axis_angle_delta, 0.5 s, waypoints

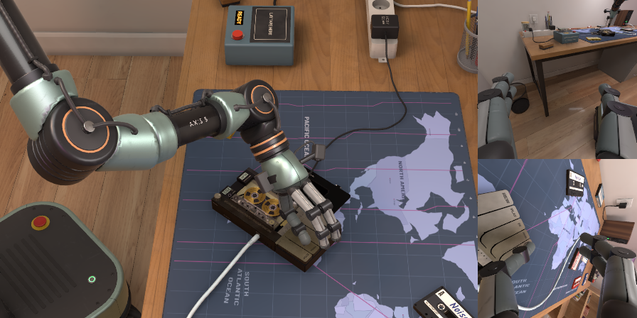R 313 -694 99, -8 -74 -67, -7 -66 74, 70, tips 0 -44 146, 12 43 147, -12 42 146. L 502 355 79, 33 -90 -28, -94 -33 -4, 126, tips 0 75 145, 12 -74 147, -12 -74 147. Camera -249 -1206 1137, 42 52 -75, 75 -66 -4

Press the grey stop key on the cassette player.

right position: -1.3 -0.2 -1.8; rotation: 0.76 0.26 -0.60 0.2; gripper: 7.1; thumb: 0.0 0.0 0.0; index: 0.0 0.0 0.0; middle: 0.0 0.0 0.0
left position: 0.1 0.0 -0.1
